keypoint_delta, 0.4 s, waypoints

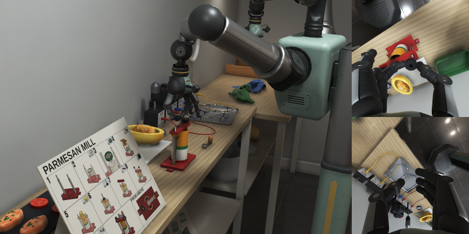R 394 377 2285, -1 100 0, 56 0 -83, 24, tips 0 -22 144, 23 20 146, 0 20 146, -23 19 146. L 30 494 1578, -1 100 0, -80 -1 -60, 21, tips 0 21 144, 23 -78 145, 0 -17 146, -23 -79 145. Base. Camera 697, 1 30 95, 100 -5 0

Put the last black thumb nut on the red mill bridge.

R500500500497500504502500496t500500500i500499500m500500500r500499500 L496516499514500510491500491t500482492i500499500m500527487r500500500 B500500500
